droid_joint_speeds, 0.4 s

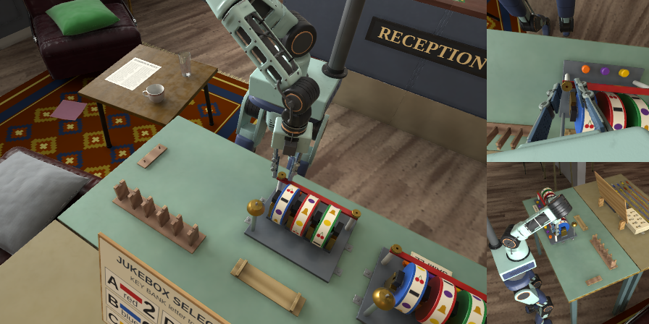R joints 39 51 77 133 -65 56 -115, 344 138 117, 0 0 -100, -29 96 0, 33. Torso joints 425. Base. Camera 941 279 855, -59 -27 -76, -46 88 5

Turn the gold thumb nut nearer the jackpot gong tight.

[0.00, 0.00, 0.00, 0.01, -0.01, -0.01, -0.04, 1.00, 0.000, 0.000, 0.000, 0.000]
